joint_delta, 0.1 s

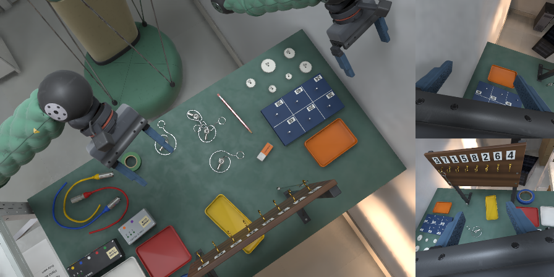R joints 43 41 -32 137 35 -93 -136, 693 -170 435, 78 20 -59, 24 -97 -2, 73. L joints 24 10 8 123 3 -99 -3, 781 386 334, 74 15 -65, 10 -99 -11, 110. Torso joints 840. Camera 818 -138 1142, -14 12 -98, 62 78 1

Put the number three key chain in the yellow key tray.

R498497494501492499504500 L501500499499499500500500
